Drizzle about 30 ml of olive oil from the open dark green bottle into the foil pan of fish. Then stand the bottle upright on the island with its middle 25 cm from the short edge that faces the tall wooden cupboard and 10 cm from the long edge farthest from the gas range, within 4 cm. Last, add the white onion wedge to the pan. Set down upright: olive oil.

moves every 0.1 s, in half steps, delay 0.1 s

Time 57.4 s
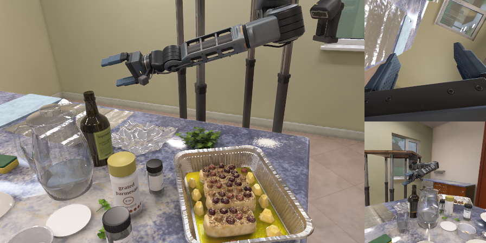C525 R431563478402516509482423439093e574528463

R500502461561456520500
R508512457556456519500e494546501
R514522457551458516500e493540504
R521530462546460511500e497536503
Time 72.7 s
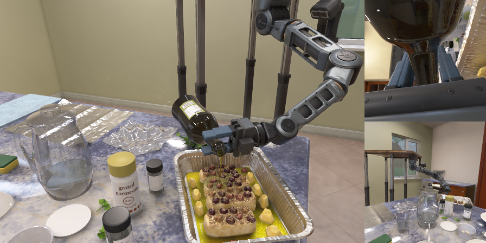C525 R509593403403500474496599515041e631564473

hold
hold
hold
Re496484493
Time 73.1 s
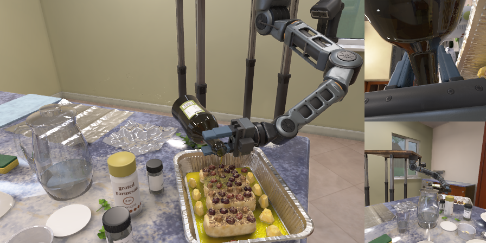C525 R509593403403500474496599515041e631564473

Re495466487
R499494504e492458484
Re489454482
R499494502e485454483
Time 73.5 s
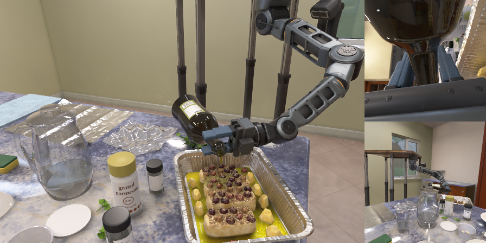C525 R509593403403500474496599515041e629556470

Re484454485
Re477450481
Re473446482
R499494502e469448483
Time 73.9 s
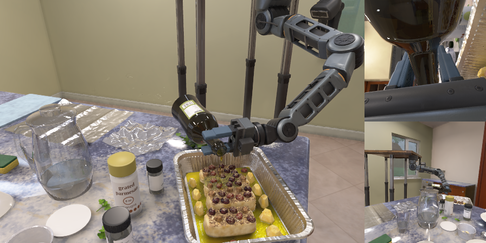C525 R509593403403500474496599515041e625545466

Re465450484
hold
R499492502496500499500e475468492
R501494504483500496500
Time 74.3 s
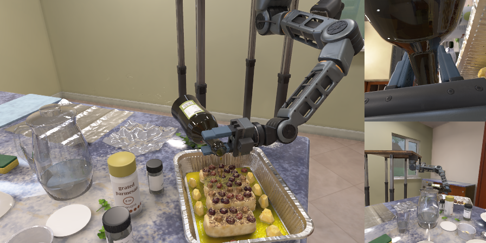C525 R509593403403500474496599515041e619537464

R500488506478502493500
R505482513483506496500
R507470521481510497500
R508468525476510494500
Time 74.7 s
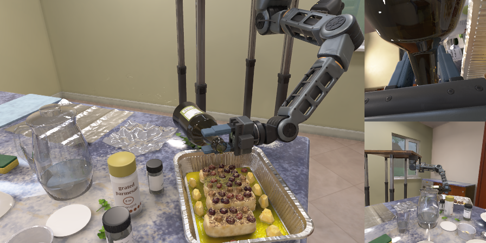C525 R509591404403500477501600496041e620534464

R510464532471510493500e516466504
R515462542471512493500
R521460552474512494500
R527456565472512497500
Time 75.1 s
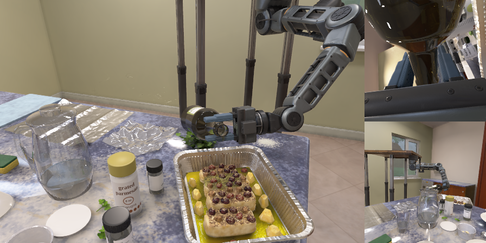C525 R512584412401502485507595470041e626525466

R534454576472512497500e551456524
R536452586472512497500e555452530
R537454592473512499500e556454533
R539456591473512499500
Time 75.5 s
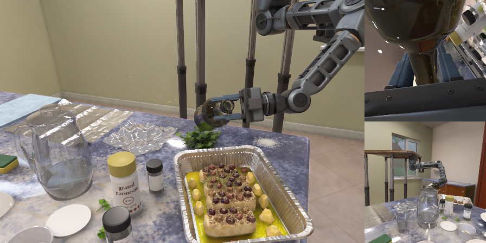C525 R520575429400504493507584447041e639515473

R537460590473514499500
R536464586471514499500
R533470580471514499500e537468534
R530478577471514499500e517454527
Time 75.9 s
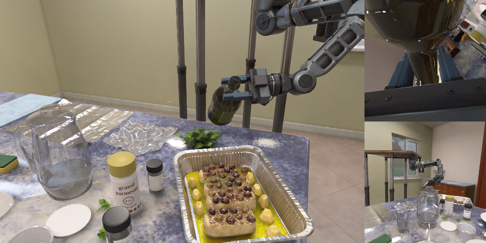C525 R528568447400505502502568427041e650508481

R528486571469514501500e503448520
R527490565469514501500e500456516
R526496562471514501500e495462514
R523500558469514501500e501474512
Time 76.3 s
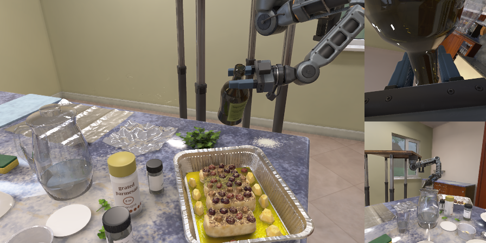C525 R535566462401506510494547412041e651498485

R522504554470514503500e502484510
R521508552470514503500e498484507
R519512553469514501500e500488506
R521512552469514501500e500486506
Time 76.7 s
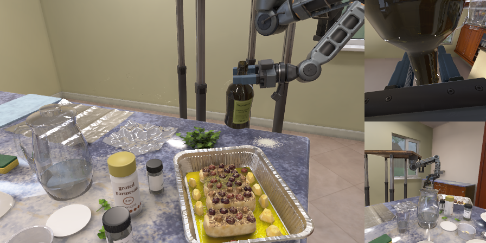C525 R540568474402508519484523404041e652495488

R520518548471514501500e499494502
R517524541476512502500e500504498
R509526529484508502500e498512492
R503526514e497518488
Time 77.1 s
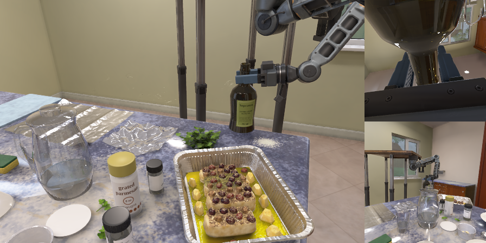C525 R544573483404511525475503403041e652496487

R500518502
hold
R499496502
hold
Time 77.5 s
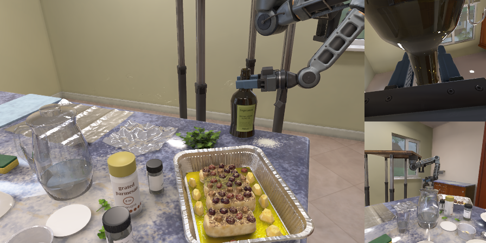C525 R545577484404511526474502403041e652498486

R499496502498500499500
hold
hold
hold
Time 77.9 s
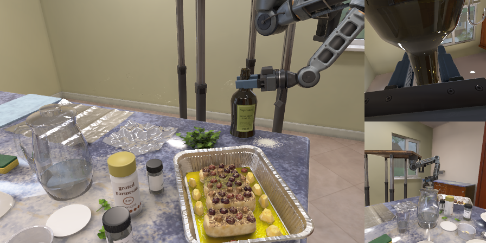C525 R545577484404512526474501403041e652497486

hold
R500502502
R500508502
R500512502
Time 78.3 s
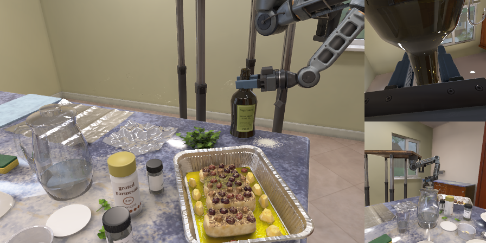C525 R545578484404512526474501403041e652499486

R500514502501500498500
R500514502
R499510502
hold
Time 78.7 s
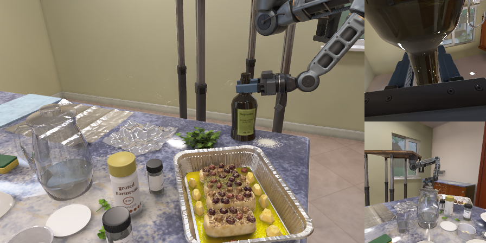C525 R545582484404512526474502403041e652502485

R500502502
hold
hold
hold
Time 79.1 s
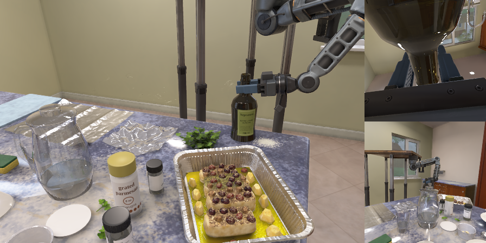C525 R545582484404512526474502404041e652502485

hold
hold
hold
R499502502500500498528
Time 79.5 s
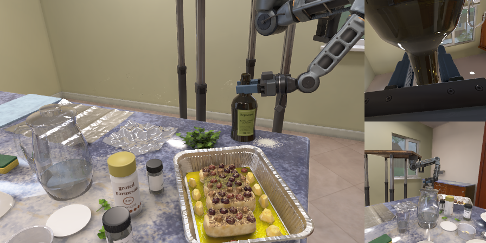C525 R545582484404512526474502403041e652502485

hold
R499500502
hold
hold
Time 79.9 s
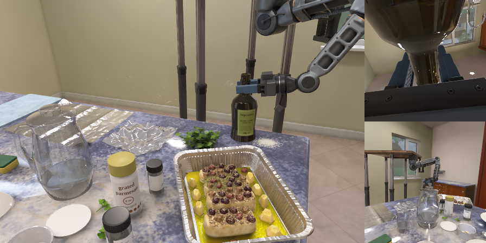C525 R545582484404512526474502404043e652502485

hold
hold
hold
hold
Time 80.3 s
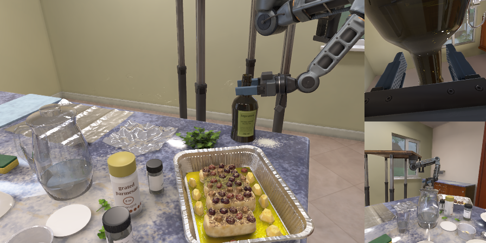C525 R545582484404513526474502403069e652502485

hold
hold
hold
R498498500
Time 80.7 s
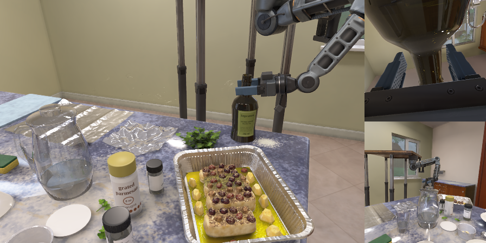C525 R545582484404513526474502404069e652502485

hold
hold
hold
R514496499e492482500
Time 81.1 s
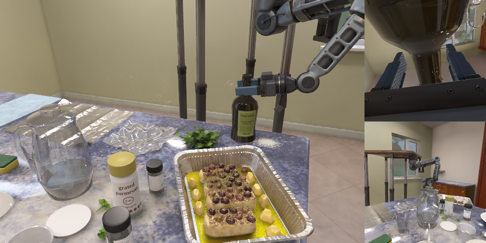C525 R545582484404513526474502404069e652502485

R533494494e493474506
R554492486e506474517
R567492479498502499489e507472519
R561492464491508496500e503480514
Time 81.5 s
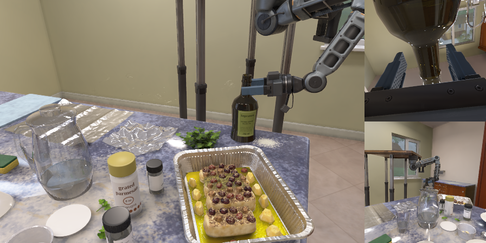C525 R554581481404513526474502403069e652495488

R546496451484516492500e506492509
R525502442478520487500e502504500
R508504440474522486500e496512491
R494506444474524486500e487516483
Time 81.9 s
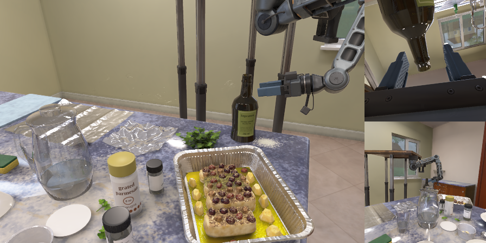C525 R563581470410524535462491408058e652495488

R487506450474524486500e483516480
R477506456474522486500e480518476
R466508461474522486500e477518475
R459508467474522486500e470518472
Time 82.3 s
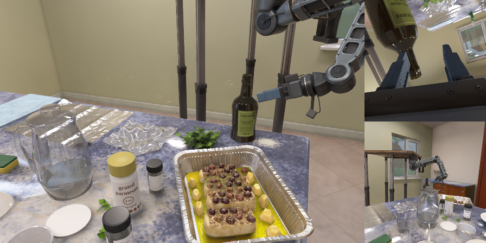C525 R559583458420541545444479420058e648499483

R451510471474522486500e464518470
R446510474472524486500e459518469
R441510478474524486500e455518468
R435510481474522486500e449514469
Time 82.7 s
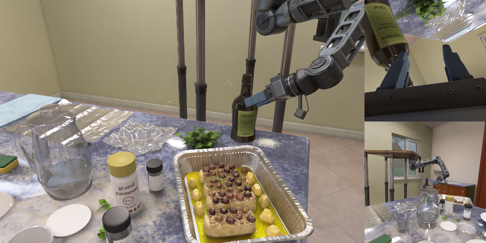C525 R549586452434558548428471437058e639503476

R434512484474522488500e445518469
R432512484474522488500e436514469
R432510482474522486500e425496473
R432510482472524486500e421500474
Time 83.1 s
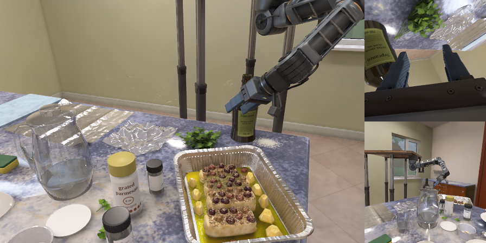C525 R534590447449573545416468457058e624505469

R434510482472524486500e420500479
R434510482474522486500e414492485
R434508482474522486500e414496486
R433510480472522486500e418508487
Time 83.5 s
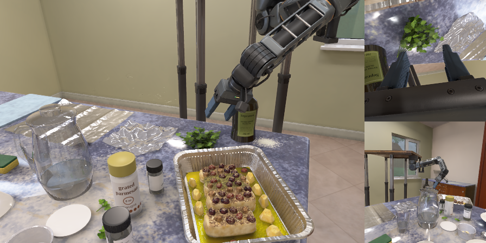C525 R519593443465586537406471480058e606504466

R433510480472522486500
R434508482474524486500e411504498
R433506480474524486500e415516499
R433508480472522486500e416516503
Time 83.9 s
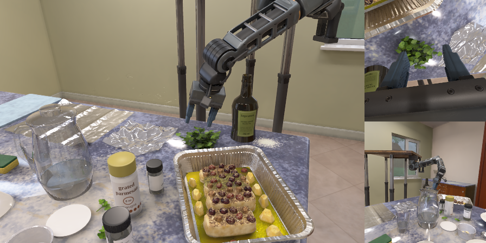C525 R504595438480595524402479503058e586507465

R433510480472522486500e410508510
R433510480474524486500
R433512478474524488500
R433520480472522488500e416532517
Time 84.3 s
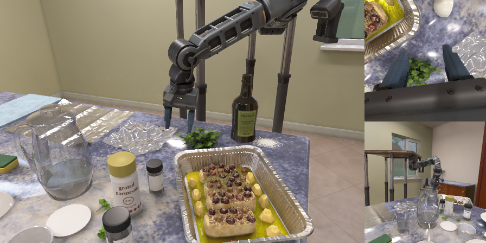C525 R489598433493600506403492523058e566510468

R434532482472522486500e419546520
R445546485477520489500
R456552488482516492500
R471542493486510493500
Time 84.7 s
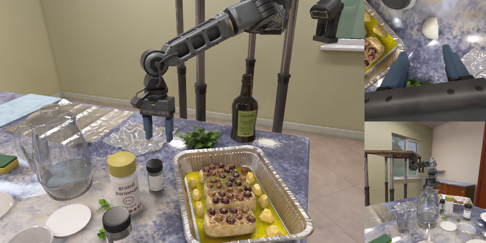C525 R475607428502599489408506539058e550520472

R483528498491506496500
R494512500
hold
hold
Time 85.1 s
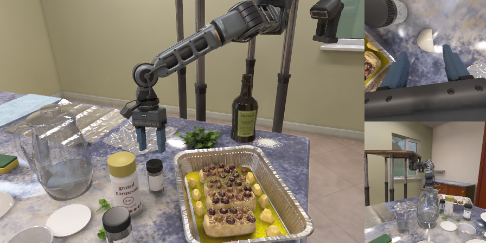C525 R471613427504598483410511542058e546523474

hold
hold
hold
R504496501
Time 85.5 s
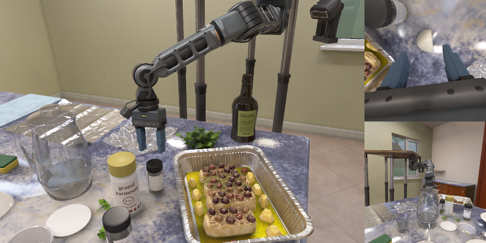C525 R471613427503598483410510542058e546523474

hold
R503494503
hold
hold
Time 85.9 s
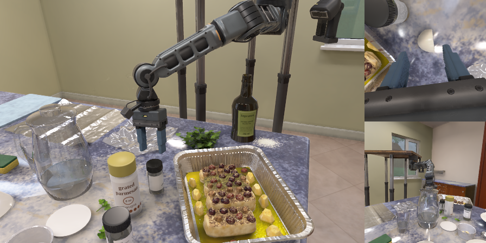C525 R472613427503598483410510542058e546523474

hold
hold
hold
R500498502500500500496
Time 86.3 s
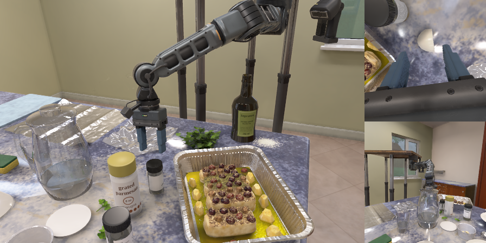C525 R472613427503598483410510542058e546523474

R502508501
R504520499
R505536497
R507546496
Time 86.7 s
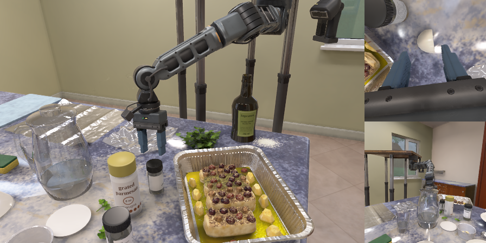C525 R472616427503599483410510542054e546527474

R508548498500502500500e503548495
R505542497
R505534497
R503524497
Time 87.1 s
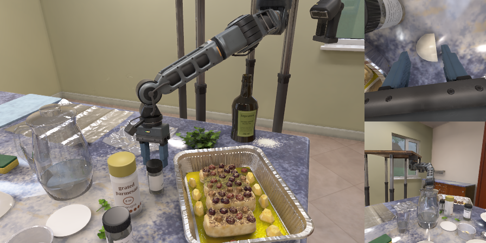C525 R473627426503599484410510543054e546535474

R502520500
R502516500
R502506500
hold
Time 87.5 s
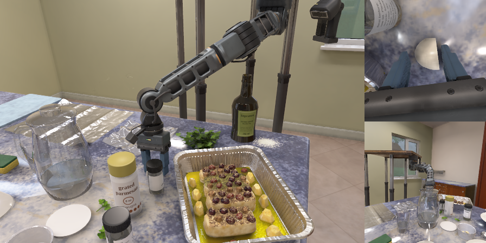C525 R474632425503599483410510543054e545538474

hold
R502498501500500498497
hold
hold
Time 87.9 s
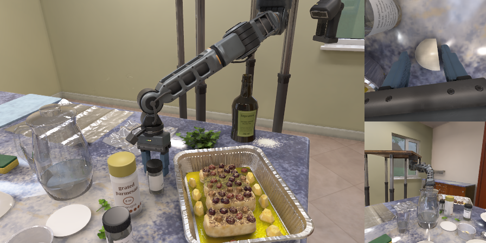C525 R474632425503599484410510543054e544539474

hold
R502496501498500500497
R502496501498500500497
R502496501500500500497
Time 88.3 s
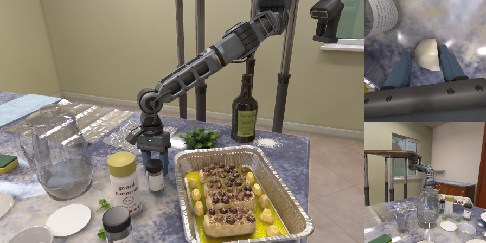C525 R474632425503599483410510543048e545538474

R500496502500500500497
R500496502500500500497
R501496504500500500497
R501496504500500500497
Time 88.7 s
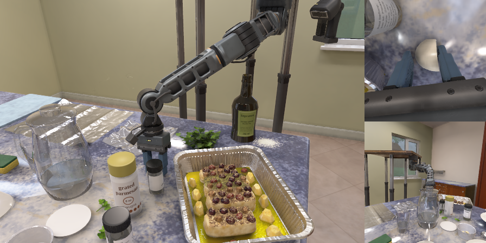C525 R474632425503599483410510543042e545538474

R500496502500500500497
R500496502500500500497
R502496501498500500497
hold
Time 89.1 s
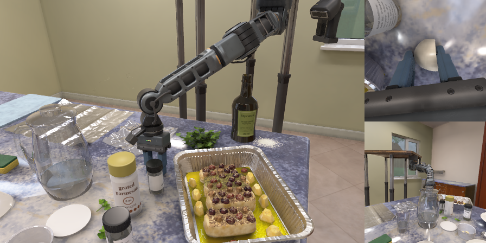C525 R474632425503599483410510543038e545538474

R502496501500500500497
hold
hold
R501496504
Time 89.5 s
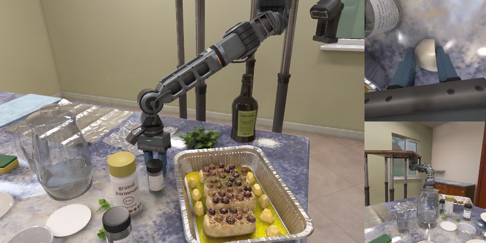C525 R474632425503599483410510543036e545538474

hold
R500490502
R500480502
R499474504
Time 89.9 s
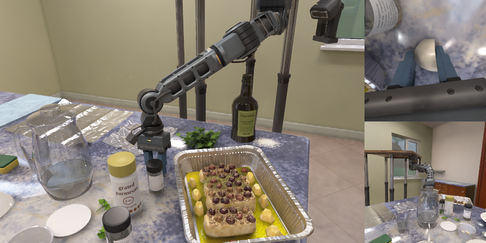C525 R474631425503599483410510543036e545537474

R499474504
R500478502
hold
hold
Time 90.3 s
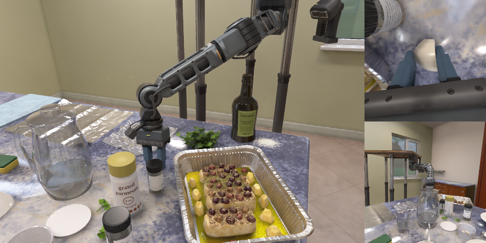C525 R474627425503599483410510543036e546535474

hold
hold
hold
R499496502
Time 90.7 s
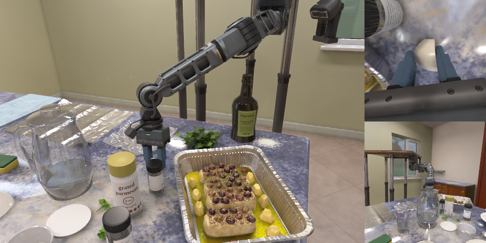C525 R473627425503599483410510543036e546535474

hold
hold
hold
R501482504
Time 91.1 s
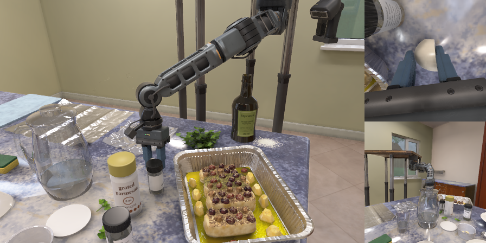C525 R473627425503599483410510543036e545535474

R503464503500504498500
R503444503501508498500
R507430504501512498500
R519424503503518497500
